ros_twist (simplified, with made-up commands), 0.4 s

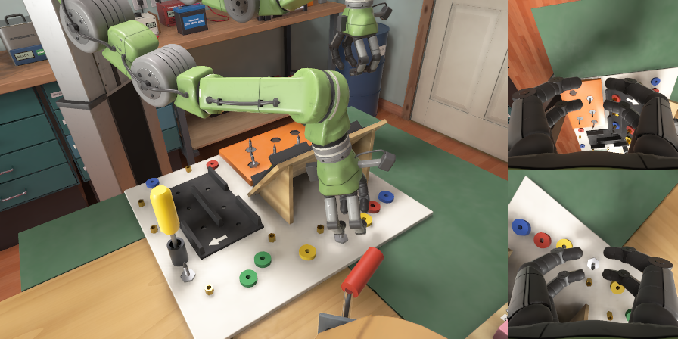R 634 -305 65, 30 0 -95, -1 -100 0, 27, tips 18 -21 131, 18 21 130, -18 21 130, -18 -21 130. L 585 69 204, 1 0 -100, 65 -76 0, 30, tips 18 23 131, 18 -23 131, -18 -23 131, -18 23 131. Base. Camera 636 -791 529, -29 76 -59, 95 31 -7

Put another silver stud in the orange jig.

right_twist: {linear: {x: -0.001, y: -0.002, z: -0.014}, angular: {x: 0.00, y: 0.00, z: 0.00}}
right_gripper: {position: 0.027}
right_thumb: {thumb_x: 0.000, thumb_y: 0.000, thumb_z: 0.000}
right_index: {index_x: 0.000, index_y: 0.000, index_z: 0.000}
right_middle: {middle_x: 0.000, middle_y: 0.000, middle_z: 0.000}
right_ring: {ring_x: 0.000, ring_y: 0.000, ring_z: 0.000}
left_twist: {linear: {x: 0.000, y: 0.000, z: 0.000}, angular: {x: 0.00, y: 0.00, z: 0.00}}
left_gripper: {position: 0.030}
left_thumb: {thumb_x: 0.000, thumb_y: 0.000, thumb_z: 0.000}
left_index: {index_x: 0.000, index_y: 0.000, index_z: 0.000}
left_middle: {middle_x: 0.000, middle_y: 0.000, middle_z: 0.000}
left_ring: {ring_x: 0.000, ring_y: 0.000, ring_z: 0.000}
cmd_vel: {linear: {x: 0.000, y: 0.000}, angular: {z: 0.000}}
